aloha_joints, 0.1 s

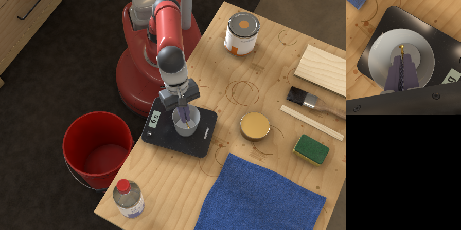R joints 2 21 -15 47 16 90 159, 618 -68 82, 42 7 -90, 16 -99 0, 4. Torso joints 132. Camera 1129 -250 1274, -40 11 -91, 29 96 -1
[0.030, 0.362, -0.269, 0.817, 0.273, 1.563, 2.774, 0.03, 0.132]

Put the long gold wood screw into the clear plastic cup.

[0.023, 0.402, -0.273, 0.787, 0.253, 1.615, 2.779, 0.00, 0.132]
